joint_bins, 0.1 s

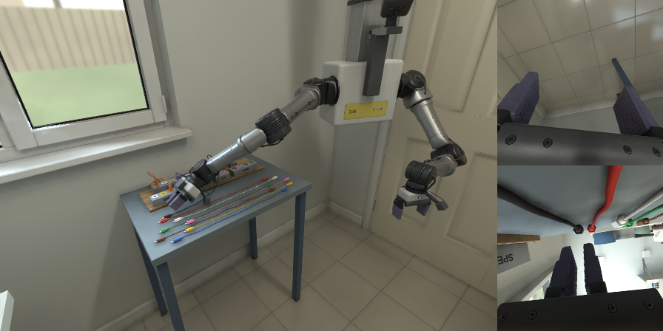R joints 82 39 129 72 -17 -42 73, 306 -883 846, 40 -75 -53, 88 48 0, 13. L joints 40 13 -62 95 41 -102 64, 449 8 766, 0 0 -100, 0 -100 0, 94. Torso joints 314. Base. Camera 1133 -693 1371, -90 12 -43, 15 99 -5

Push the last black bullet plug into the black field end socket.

124 129 130 123 129 130 128 34 128 128 128 128 128 128 128 255 128 128 128 128
